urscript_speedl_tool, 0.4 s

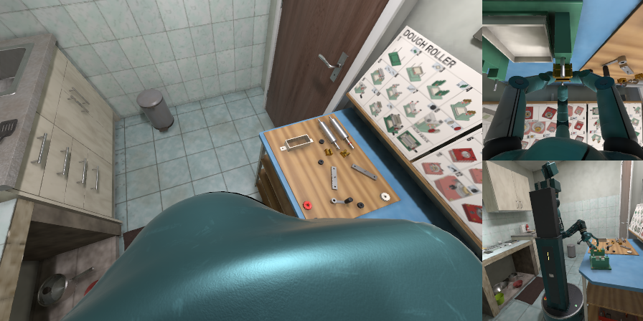R 413 664 2, 55 78 32, -8 -33 94, 21, tips 0 -21 152, 18 11 152, -12 7 149. Base. Camera 781, 0 88 47, 100 0 0

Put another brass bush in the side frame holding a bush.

speedl(in_tool([0.006, -0.003, 0.009, 0.00, 0.00, 0.00]), a=5)
rq_move(244)
set_thumb([0.000, 0.000, 0.000])
set_index([-0.002, 0.000, -0.002])
set_middle([0.000, 0.000, 0.000])
set_base([0.000, 0.000, 0.000])
